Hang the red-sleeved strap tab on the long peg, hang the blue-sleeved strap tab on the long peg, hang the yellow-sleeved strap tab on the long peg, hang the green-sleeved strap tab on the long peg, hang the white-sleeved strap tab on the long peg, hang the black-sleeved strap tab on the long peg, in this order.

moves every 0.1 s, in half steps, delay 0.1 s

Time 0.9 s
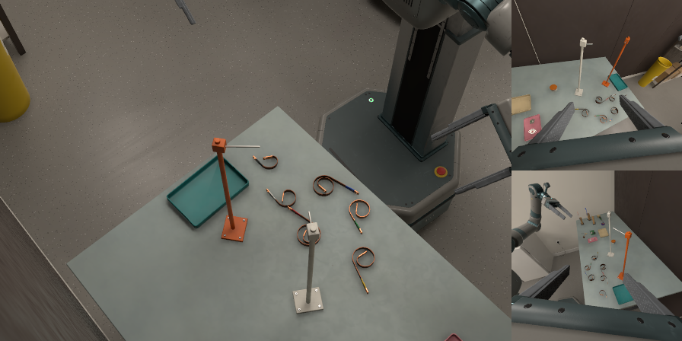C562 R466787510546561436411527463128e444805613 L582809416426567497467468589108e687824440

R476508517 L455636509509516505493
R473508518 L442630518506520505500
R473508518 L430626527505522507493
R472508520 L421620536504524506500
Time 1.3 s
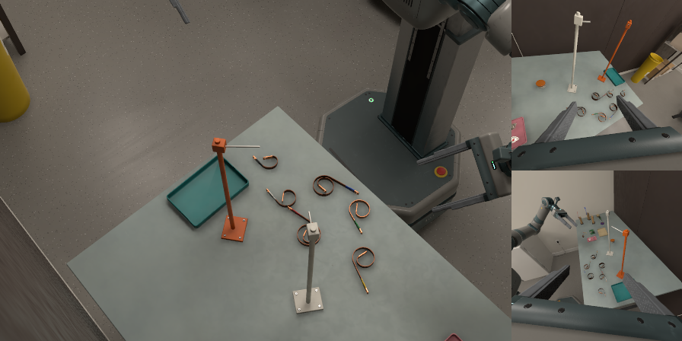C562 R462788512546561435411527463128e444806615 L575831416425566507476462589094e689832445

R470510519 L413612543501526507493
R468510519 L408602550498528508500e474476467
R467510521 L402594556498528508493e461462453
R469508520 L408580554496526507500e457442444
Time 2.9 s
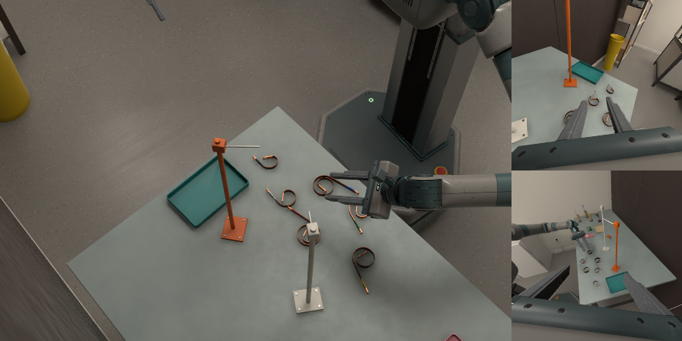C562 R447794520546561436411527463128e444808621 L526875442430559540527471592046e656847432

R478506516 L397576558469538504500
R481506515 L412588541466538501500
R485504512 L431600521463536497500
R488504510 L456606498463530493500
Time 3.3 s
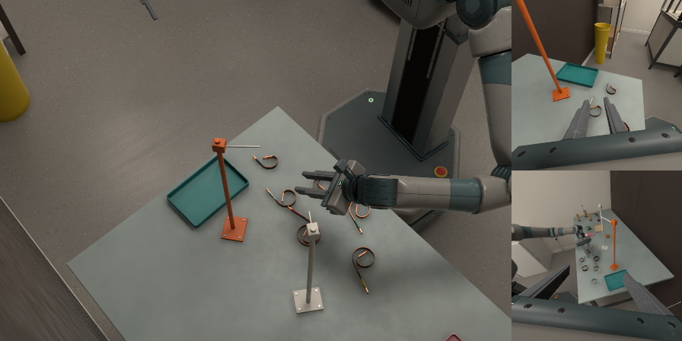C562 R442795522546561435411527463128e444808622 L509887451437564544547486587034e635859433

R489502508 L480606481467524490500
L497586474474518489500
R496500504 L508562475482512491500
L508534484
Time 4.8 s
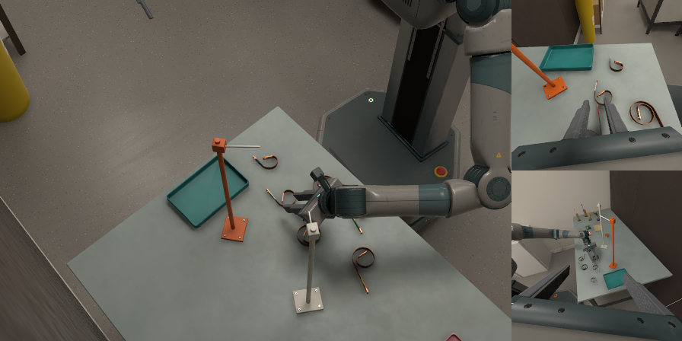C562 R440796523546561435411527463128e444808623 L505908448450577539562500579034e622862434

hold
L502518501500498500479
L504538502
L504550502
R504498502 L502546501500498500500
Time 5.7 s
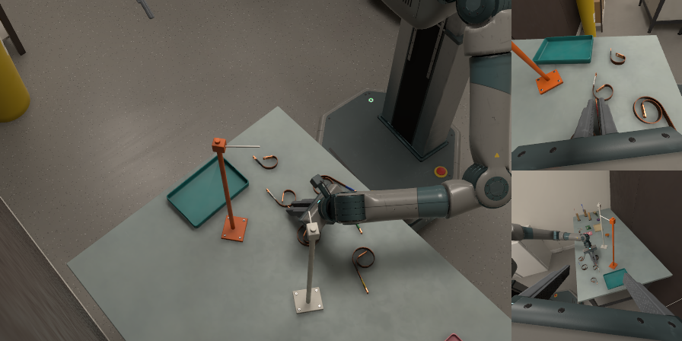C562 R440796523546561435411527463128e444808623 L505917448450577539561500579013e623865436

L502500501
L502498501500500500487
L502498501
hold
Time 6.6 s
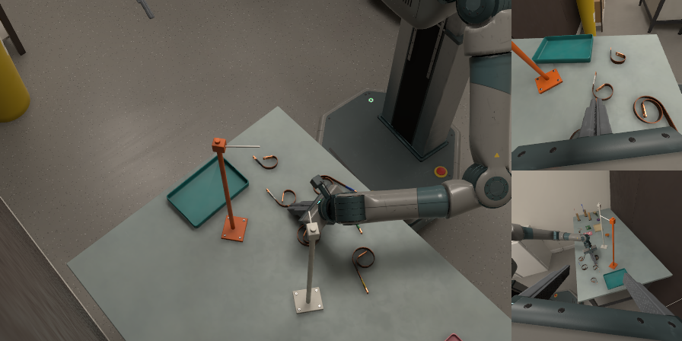C562 R440796523546561435411527463128e444808623 L505918448450577539561500579002e623865436

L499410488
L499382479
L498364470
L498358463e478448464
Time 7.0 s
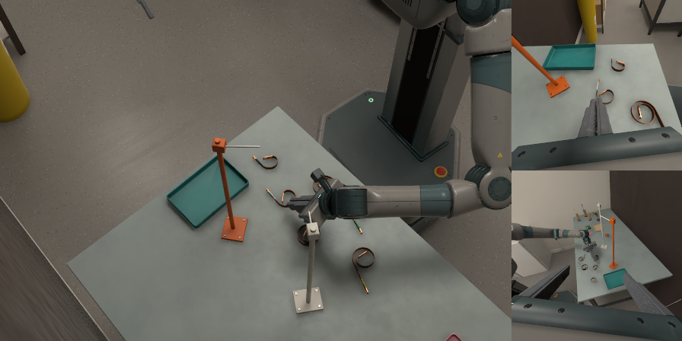C562 R440796523546561435411527463128e444808623 L504904445450577538560500580003e623861433

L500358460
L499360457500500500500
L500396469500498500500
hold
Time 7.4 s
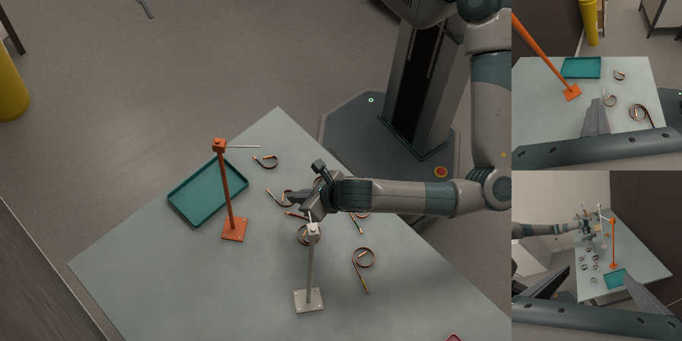C562 R440796523546561435411527463128e444808623 L504883439450578538560500580000e620852427

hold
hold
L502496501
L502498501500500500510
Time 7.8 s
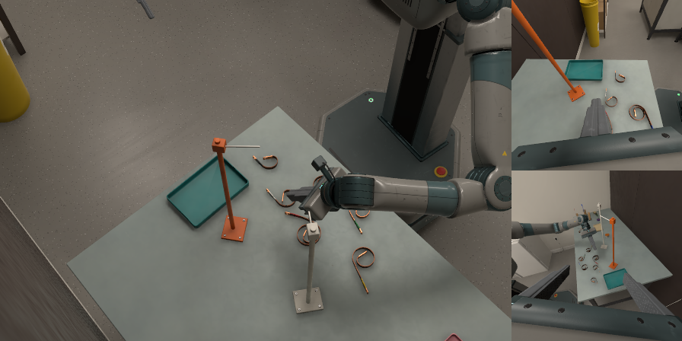C562 R440796523546561435411527463128e444808623 L504878437449578538560500580000e619849425

L503506504500498500507
L501518507500494500503
L499542515500484500500
L497568523500474500510
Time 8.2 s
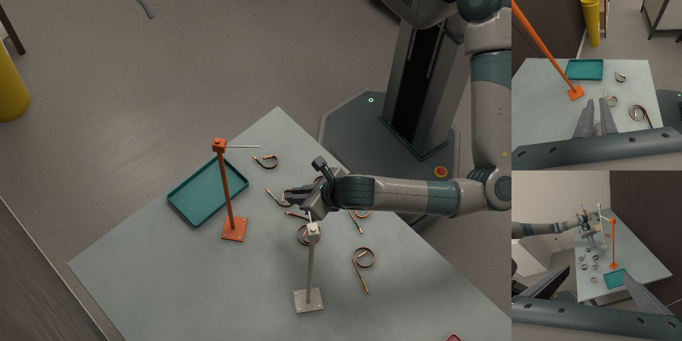C562 R440796523546561435411527463128e444808623 L504879438449578537558500581013e620849426

L498594530500466500500
L499608533499462502500
L498610530499462502500
L499604524499464502500
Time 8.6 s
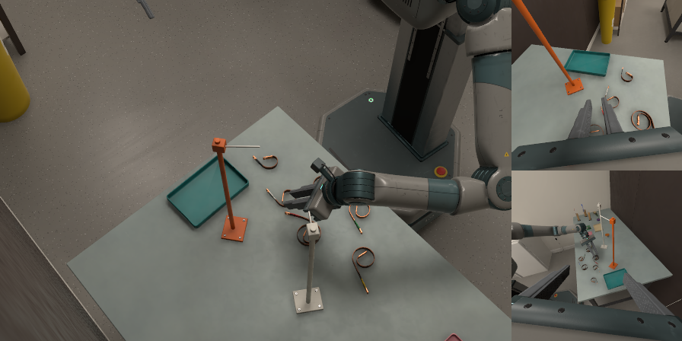C562 R440796523546561435411527463128e444808623 L503894442443578527543500590024e624856429

L501586516500470500500
L502562510500480500503
L502538505
hold
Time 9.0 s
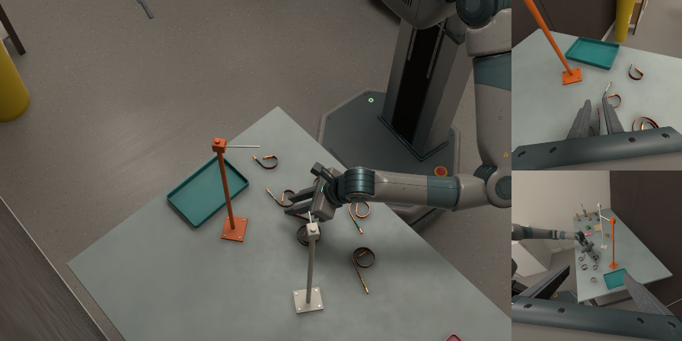C562 R440796523546561435411527463128e444808623 L503907444440578518529500596027e628864435

hold
hold
hold
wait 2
L502516501499498502487
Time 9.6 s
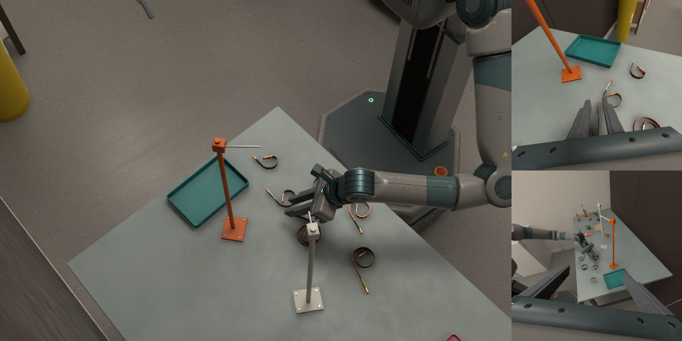C562 R440796523546561435411527463128e444808623 L503909444439578518528500596027e629865436

L503532499
L503544499
L500542500
L500532500
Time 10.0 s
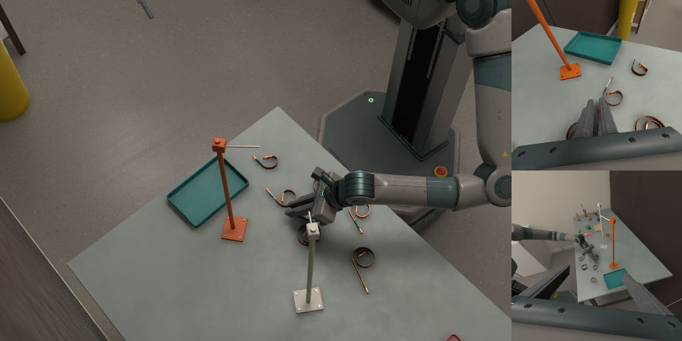C562 R440796523546561435411527463128e444808623 L503914444439577517527500596014e630866438

L501522503
hold
hold
L502500501
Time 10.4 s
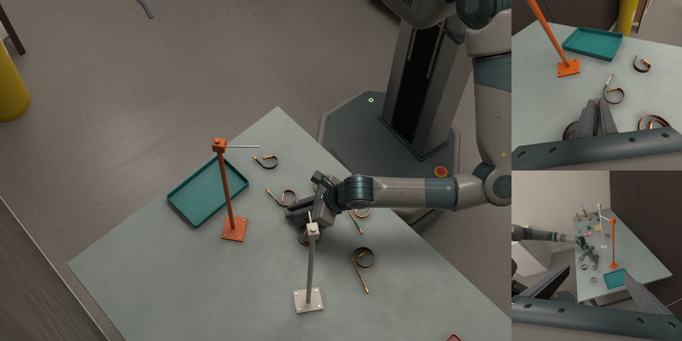C562 R440796523546561435411527463128e444808623 L503917444439577517527500596014e630868439

L502500501500500500486
hold
L502498501
hold
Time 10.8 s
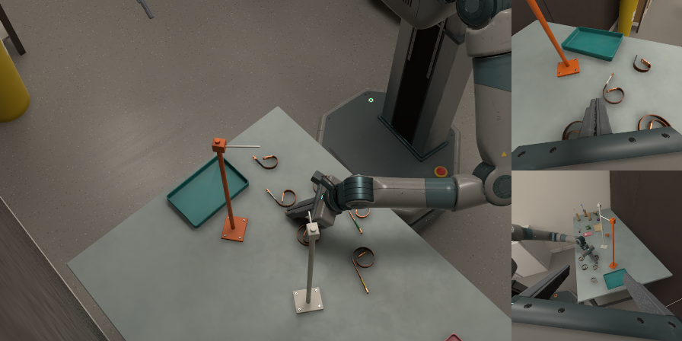C562 R440796523546561435411527463128e444808623 L503918444439577517527500596002e630868439

hold
hold
L503476499
L501450498
L502410492
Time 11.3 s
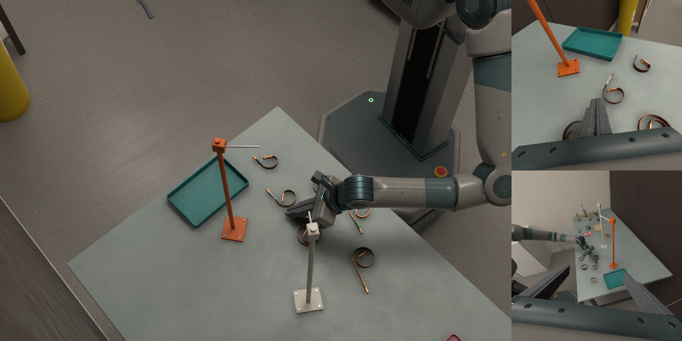C562 R440796523546561435411527463128e444808623 L503916444439577517527500596002e630868439

L502382487
L501368480499496502500
L503368477496490503500
L503380477492478507500
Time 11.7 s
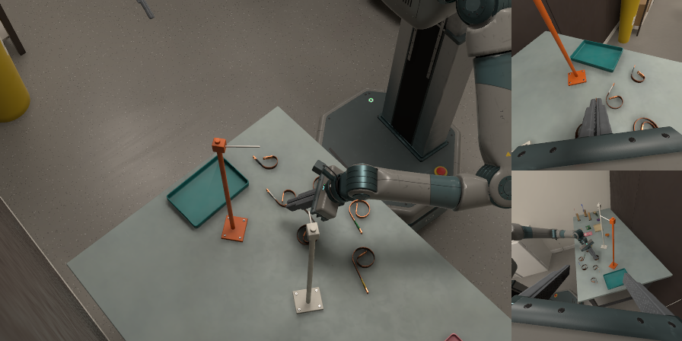C562 R440796523546561435411527463128e444808623 L503899442438577516526501597002e629862434

L505390478487468512500e505488491
L505400480484462514500
L504402479480458517500
L505404478480456517500
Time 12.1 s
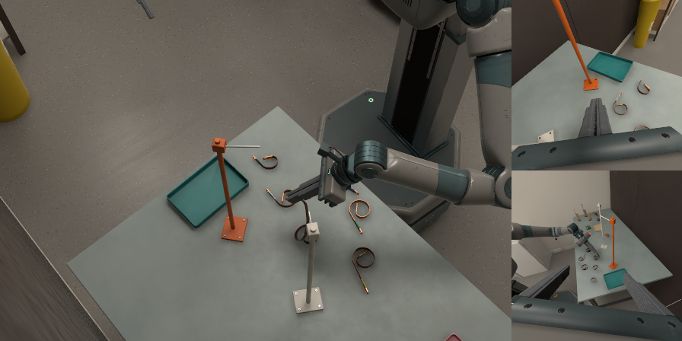C562 R440796523546561435411527463128e444808623 L504882438433574500510508599002e630858432

L505404478480454517500
L505406478480454517500
L505404478480454517500
L505404478480456517500
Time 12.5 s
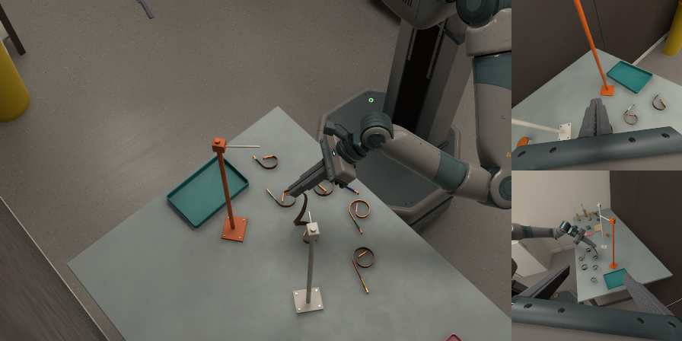C562 R440796523546561435411527463128e444808623 L504868434430567476485519597002e627860432

L505406480481456515500
L505416485484460514500
L504426488485466512500
L502434492486470511500e446450470
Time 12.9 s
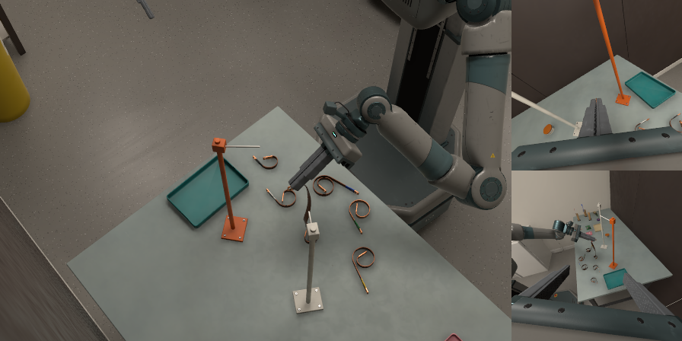C562 R440796523546561435411527463128e444808623 L505854431432558454461525589002e616862434

L501440494488472510500e462388434
L505442491489474508500e471338411
L505446489491476509500e469326419
L508446488491476509500e463334436
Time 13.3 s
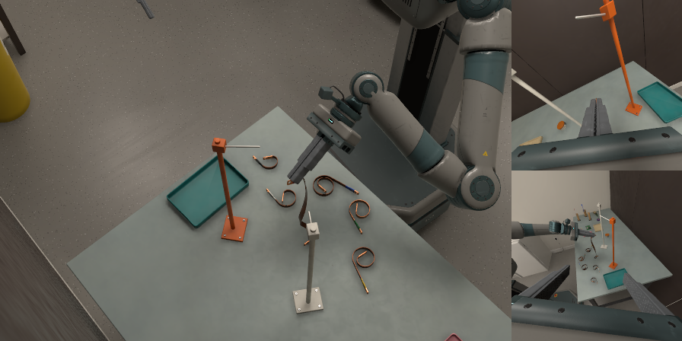C562 R440796523546561435411527463128e444808623 L505844430438550440447529579002e608850426

L506438488489470508500e440344454
L505430489488466510500e424360473
L505432491488468510500e422392490
L502442496489474508500e435418496
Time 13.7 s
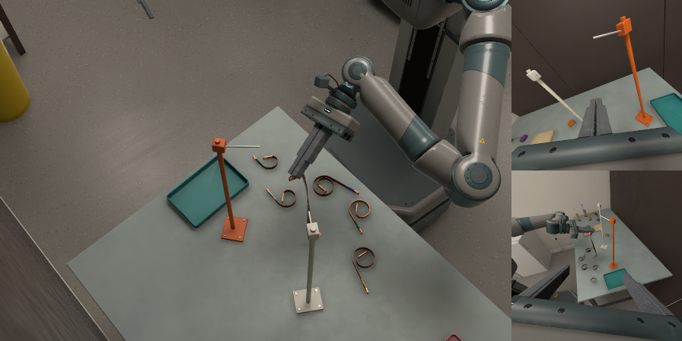C562 R440796523546561435411527463128e444808623 L505835428446543428433530568002e601825417

L499456502492482507500e447406498
L500462500493484505500e454372497
Re499500493 L501464498493484505500e453346503
L504462497493482505500e453332512
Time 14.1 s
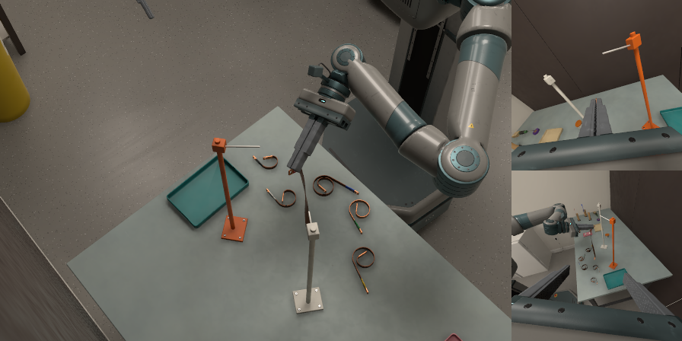C562 R440796523546561435411527463128e444808623 L505828428452536420425531559002e592809417

L501454498493480505500e444320530
L501448498492476507500e435316548
L499440497491472509500e424322569
L493430501488466510500e414324591
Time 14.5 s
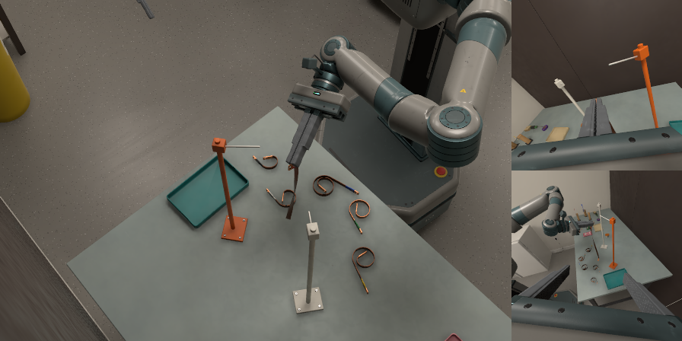C562 R440796523546561435411527463128e444808623 L504821428460531414418530549002e583782420

L485420503486462511500e405334611
L475422510485460512500e401360620
L466432514485464512500e404396617
L458454517490472511500e416430603
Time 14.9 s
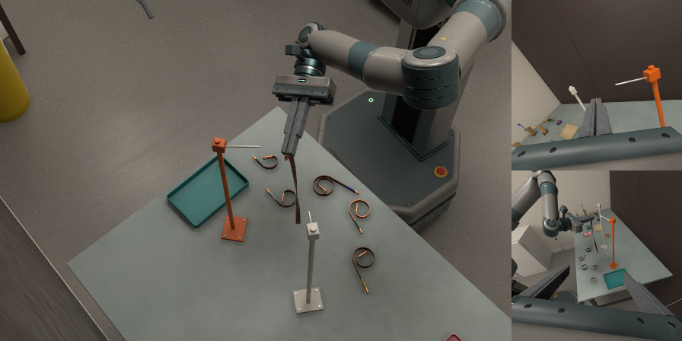C562 R440796523546561435411527463128e444808623 L501810428476522405409528530002e569755435

L454472515492482507500e431452586
L461488511e449468566
L471496508e465478547
L484500505e479488528
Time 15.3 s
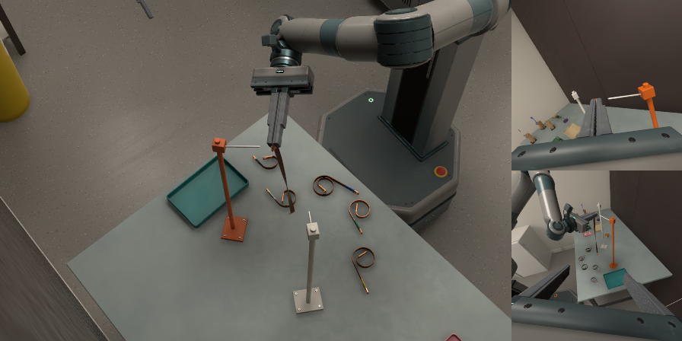C562 R440796523546561435411527463128e444808623 L494806430486517402405526518002e558745450

hold
hold
hold
hold
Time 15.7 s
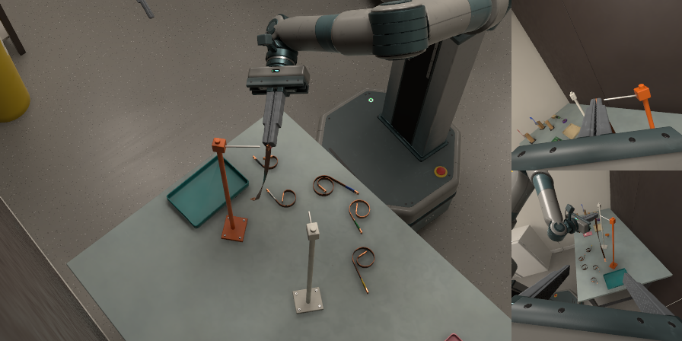C562 R440796523546561435411527463128e444808623 L492806431485517402405526519002e555743453

hold
hold
L505498498
hold
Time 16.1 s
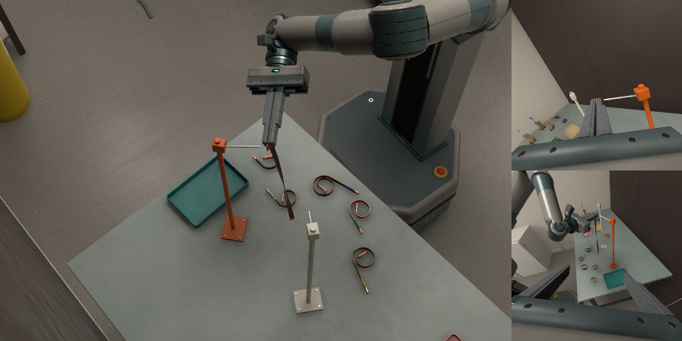C562 R440796524546561435411527463128e444808623 L492806431485517403405526519002e555743453

hold
hold
hold
hold
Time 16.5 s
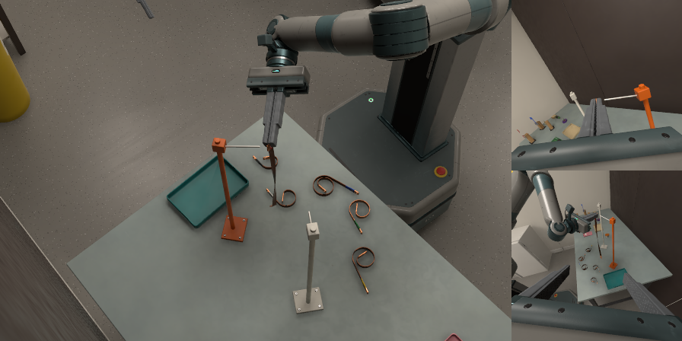C562 R440796523546561435411527463128e444808623 L492806430485517402405526519002e555743453

hold
hold
hold
hold
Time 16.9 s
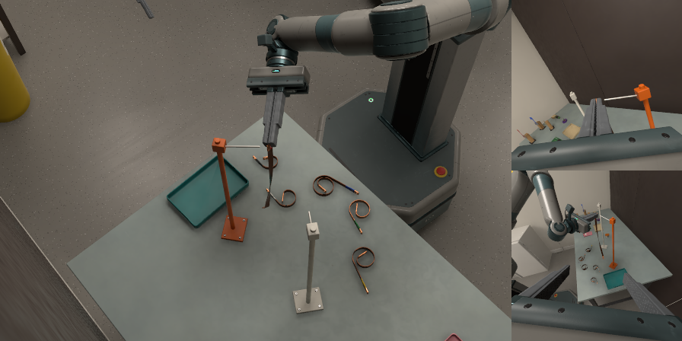C562 R440796523546561435411527463128e444808623 L492806430485517402405526519002e555743453

hold
hold
hold
hold
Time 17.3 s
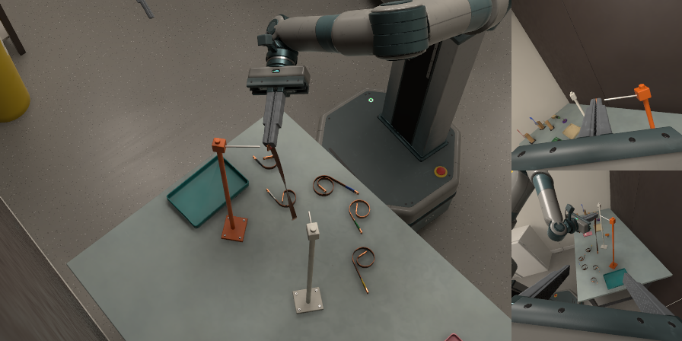C562 R440796523546561435411527463128e444808623 L492806430485517402405526519002e555743453

hold
hold
hold
hold
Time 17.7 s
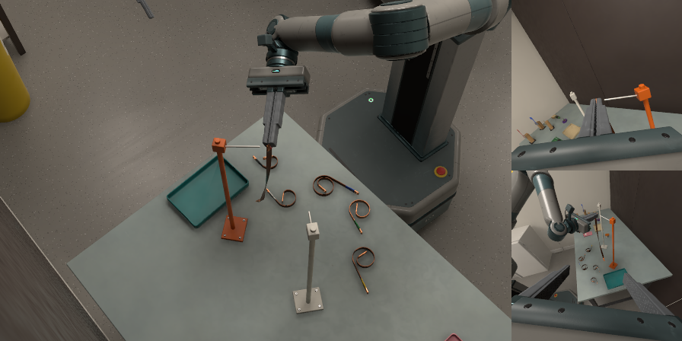C562 R440796523546561435411527463128e444808623 L492806430485517402405526519002e555743453

hold
hold
hold
hold
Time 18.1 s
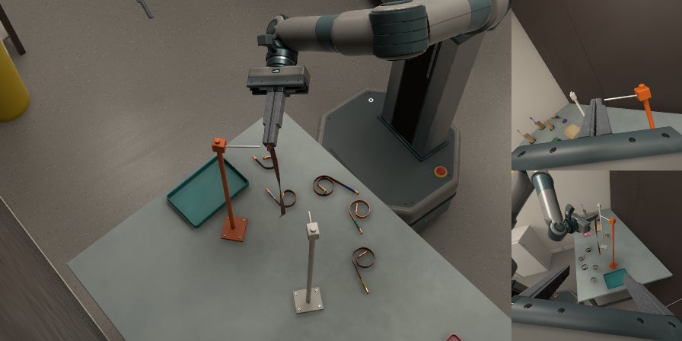C562 R440796523546561435411527463128e444808623 L492806430485517402405526519002e555743453

hold
hold
hold
hold
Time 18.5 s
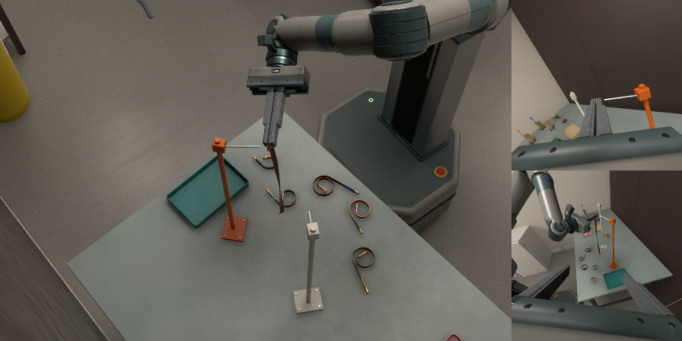C562 R440796523546561435411527463128e444808623 L492806430485517402405526519002e555743453

hold
hold
hold
L494500504
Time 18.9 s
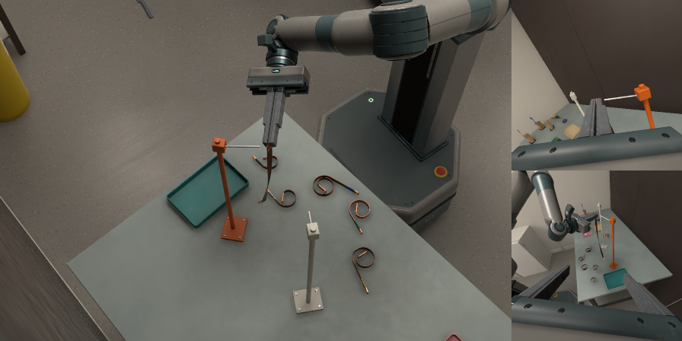C562 R440796523546561435411527463128e444808623 L492806430485517402405526519002e555743453

L486502506
L480504508
L478504507
L479504505
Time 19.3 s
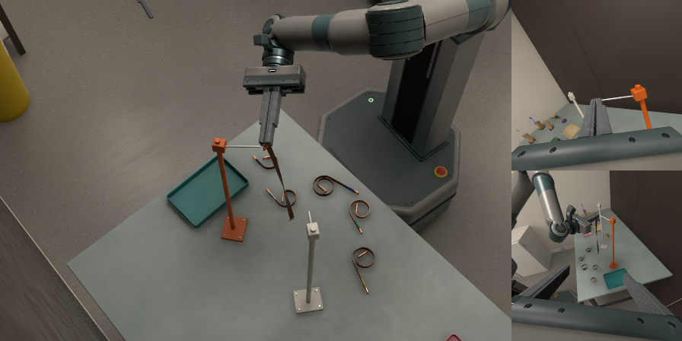C562 R440796523546561435411527463128e444808623 L490806431485517402405526519002e554744454

L479504505
L472508506
L461510510
L450514510
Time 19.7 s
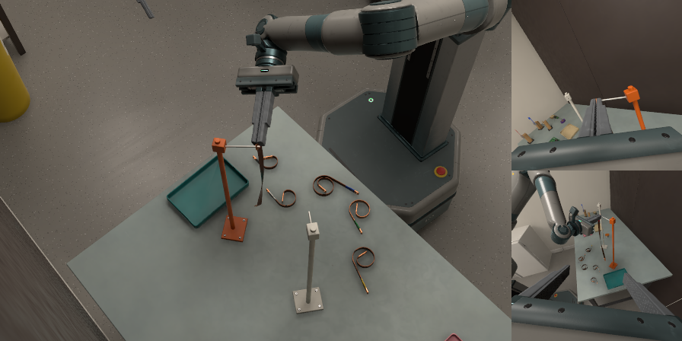C562 R440796523546561435411527463128e444808623 L486807432486517402405526518002e551745456

L444514512
L452514511
L462510508
L479506505
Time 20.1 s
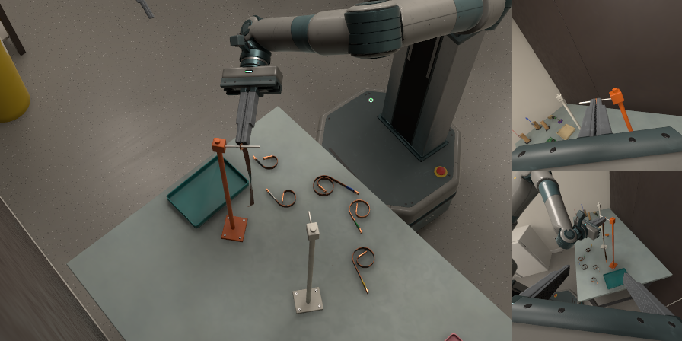C562 R440796524546561435411527463128e444808623 L477810434486517402405526518002e545749459

hold
hold
hold
hold
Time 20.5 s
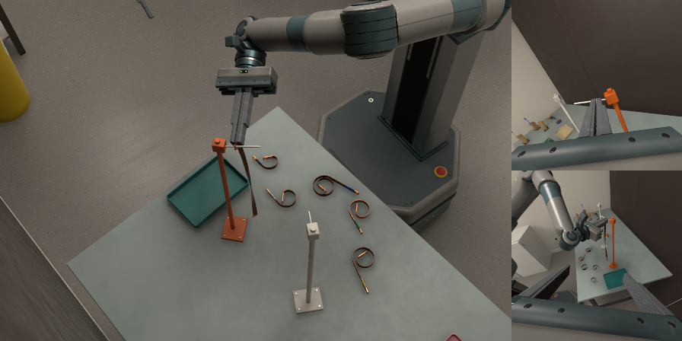C562 R440796523546561435411527463128e444808623 L475811434485517402405526519002e543751461

hold
hold
hold
hold
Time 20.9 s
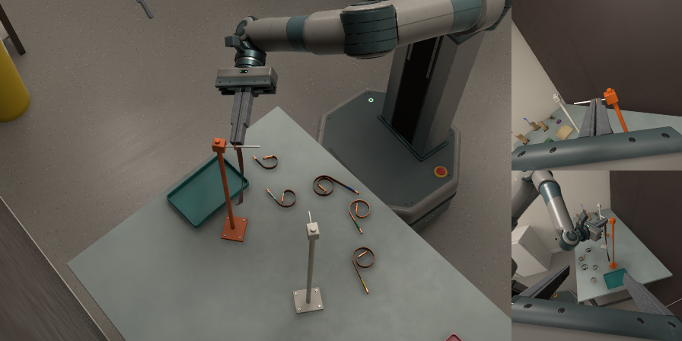C562 R440796523546561435411527463128e444808623 L475811434485517402405526519002e543751461

L503498499500500500510
L503498499500500500509
hold
hold
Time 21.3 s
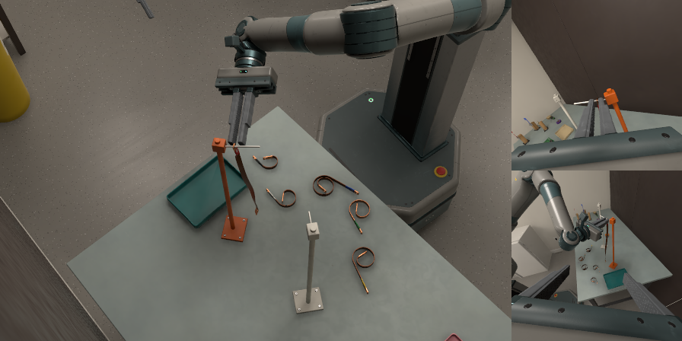C562 R440796523546561435411527463128e444808623 L475811434485517402405526519011e543751461

hold
hold
L504498500
hold
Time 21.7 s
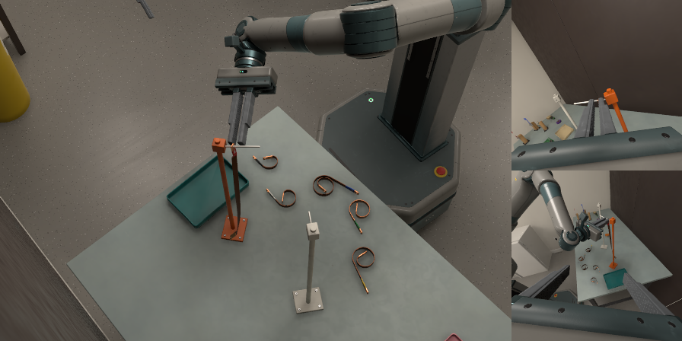C562 R440796523546561435411527463128e444808623 L475811434485517402405526519011e543751461

L507498513
L513500527502500501500
L525508548507496504500e487496520
L540520563516492508503e487482534
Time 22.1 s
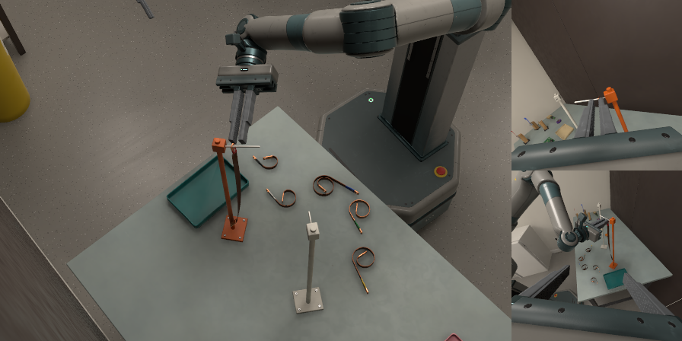C562 R440796523546561435411527463128e444808623 L475811437485517403405526519011e543751461

L551532567525486513500e493468541
L560542562534482517500e501470525
L566550551539480520500e512478504
L568556543544478520500e518480491
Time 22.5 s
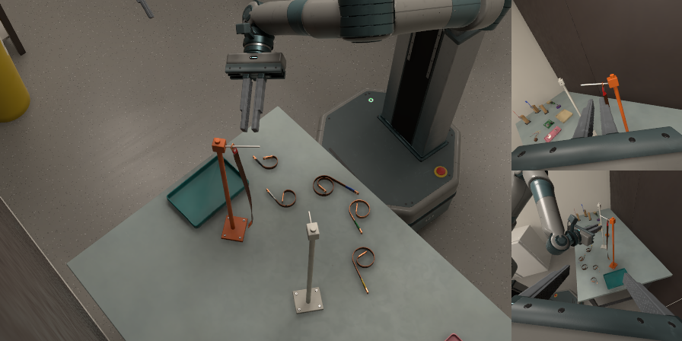C562 R440796524546561435411527463128e444808623 L482816447490529405403517515014e542746466

L570560534544478520500e525488477
L570562531545478521503e531498462
L570564529545478521500
L571566525545478521500
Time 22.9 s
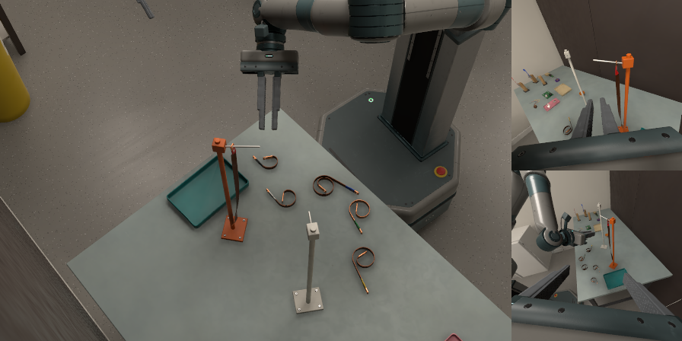C562 R440796523546561435411527463128e444808623 L493825453496549413400502507017e546744464

L570566522544476520500
L570568517544476520500
L568568517544478520500
L569568515544478520503
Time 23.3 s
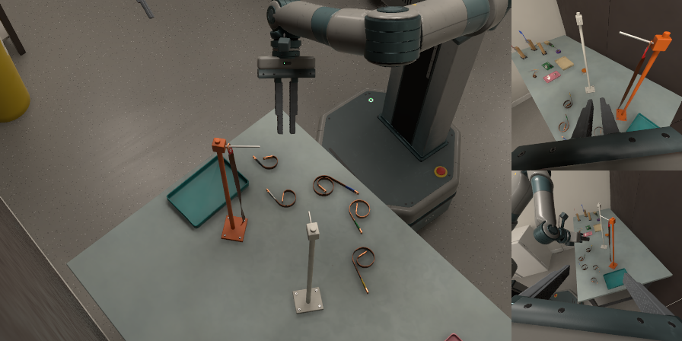C562 R440796523546561435411527463128e444808623 L503836456499568427401491493017e553747453

L569570515544478520500
L567570514544478520500e577548415
L568572512544478520500e586550414
L566570511544478520503
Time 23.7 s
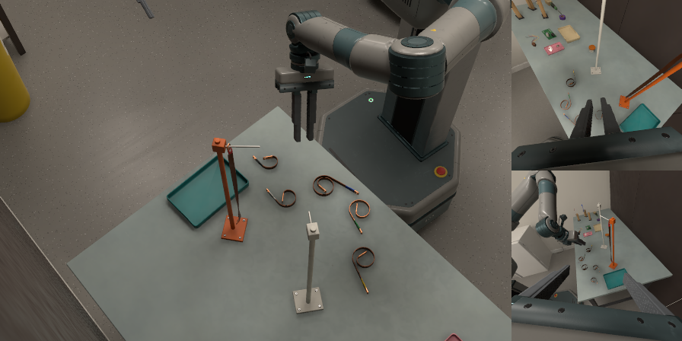C562 R440796523546561435411527463128e444808623 L513847459497583444404483479020e563754440

L563568509542480519500
L557564511540482518500e596582421
L554564509538482517500e608632411
L555566507539482520500e622674414
